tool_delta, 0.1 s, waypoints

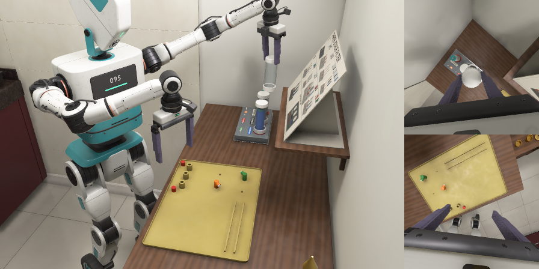R -105 733 1075, 0 100 0, -72 0 -69, 128. L 303 606 1607, 11 99 7, 57 -1 -82, 56. Base. Camera 985, -1 53 85, 100 1 0

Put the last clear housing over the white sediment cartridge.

R500500500 L518483503502501482489 B500500500
